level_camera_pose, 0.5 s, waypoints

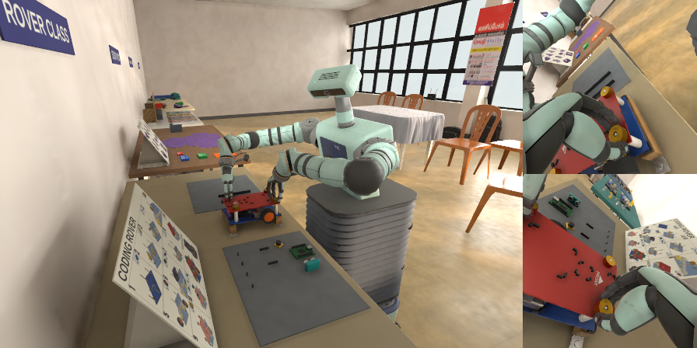R -132 459 986, 0 100 1, -2 1 -100, 17, tips 12 25 104, 20 53 105, 5 56 105. L 49 457 949, 1 100 -1, 54 -1 -84, 26, tips 13 -20 104, 20 -59 106, 5 -59 105. Base. Camera 560, 0 35 94, 100 1 0
R467615496500600501498501400017t500500500i500500500m500500500 L512614487501600499554499416026t500500500i500500500m500500500 B500500500

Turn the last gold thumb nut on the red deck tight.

R467615496500600501411501454002t501508499i499497499m500495499 L512614487501600500600499507015t501490498i499506499m500504500
